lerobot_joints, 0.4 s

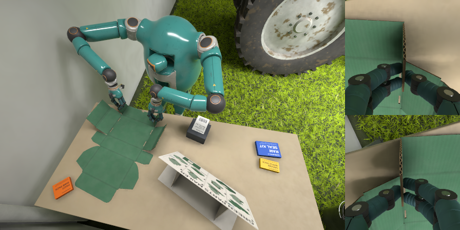R joints 83 69 -91 126 69 -62 -13, 383 -193 78, 17 8 -98, -6 100 7, 0, tips 0 -8 145, 12 7 146, -12 6 146. L joints 75 45 -76 121 64 -83 5, 370 72 77, 17 -5 -98, -4 100 -6, 0, tips 0 8 145, 12 -6 146, -12 -6 146. Torso joints 484. Base. Camera 787 402 898, -50 -25 -83, -44 90 0
{"right_j1.pos": 82.5, "right_j2.pos": 68.8, "right_j3.pos": -91.4, "right_j4.pos": 125.9, "right_j5.pos": 69.4, "right_j6.pos": -62.1, "right_j7.pos": -12.8, "right_grip.pos": 0, "right_thumb_x.pos": 0.0, "right_thumb_y.pos": -7.8, "right_thumb_z.pos": 144.7, "right_index_x.pos": 11.5, "right_index_y.pos": 6.9, "right_index_z.pos": 146.3, "right_middle_x.pos": -11.5, "right_middle_y.pos": 6.4, "right_middle_z.pos": 145.7, "left_j1.pos": 74.6, "left_j2.pos": 45.2, "left_j3.pos": -76.1, "left_j4.pos": 121.0, "left_j5.pos": 63.9, "left_j6.pos": -82.7, "left_j7.pos": 4.7, "left_grip.pos": 0, "left_thumb_x.pos": 0.0, "left_thumb_y.pos": 8.4, "left_thumb_z.pos": 144.8, "left_index_x.pos": 11.5, "left_index_y.pos": -6.5, "left_index_z.pos": 146.3, "left_middle_x.pos": -11.5, "left_middle_y.pos": -5.7, "left_middle_z.pos": 145.9, "t1.pos": 483.6, "forward.pos": 0.0, "left.pos": 0.0, "turn_left.pos": 0.0}

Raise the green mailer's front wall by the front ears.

{"right_j1.pos": 85.0, "right_j2.pos": 57.8, "right_j3.pos": -89.9, "right_j4.pos": 98.4, "right_j5.pos": 99.3, "right_j6.pos": -71.7, "right_j7.pos": -37.7, "right_grip.pos": 0, "right_thumb_x.pos": 0.0, "right_thumb_y.pos": 9.1, "right_thumb_z.pos": 135.7, "right_index_x.pos": 11.5, "right_index_y.pos": -7.2, "right_index_z.pos": 139.1, "right_middle_x.pos": -11.5, "right_middle_y.pos": -6.4, "right_middle_z.pos": 139.9, "left_j1.pos": 75.6, "left_j2.pos": 40.9, "left_j3.pos": -72.4, "left_j4.pos": 95.4, "left_j5.pos": 87.9, "left_j6.pos": -83.6, "left_j7.pos": -18.4, "left_grip.pos": 0, "left_thumb_x.pos": 0.0, "left_thumb_y.pos": -9.1, "left_thumb_z.pos": 135.6, "left_index_x.pos": 11.5, "left_index_y.pos": 6.9, "left_index_z.pos": 139.9, "left_middle_x.pos": -11.5, "left_middle_y.pos": 7.4, "left_middle_z.pos": 139.8, "t1.pos": 483.2, "forward.pos": -0.1, "left.pos": 0.0, "turn_left.pos": 0.0}
